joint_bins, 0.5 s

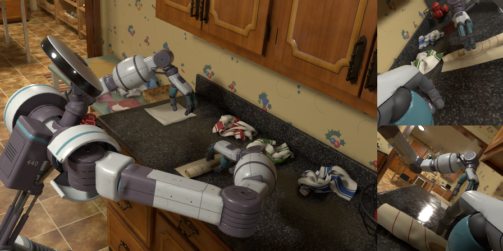R joints -60 119 80 102 156 -47 -84, 678 -142 946, 1 50 -86, 2 86 50, 35, tips 21 31 153, 30 87 155, 6 86 155. L joints 95 46 -42 99 88 -86 -20, 751 192 1037, 0 0 -100, -42 91 0, 45, tips 21 -26 153, 30 -91 155, 6 -91 154. Torso joints 379. Base. Camera -399 -1274 1957, 56 68 -47, 79 -61 6

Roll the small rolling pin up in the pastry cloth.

165 141 99 136 81 130 180 68 128 128 128 128 127 127 128 127 127 128 128 128 128 128 128 128 97 128 128 128 128 128 128 128 128 128 128 128 128 128
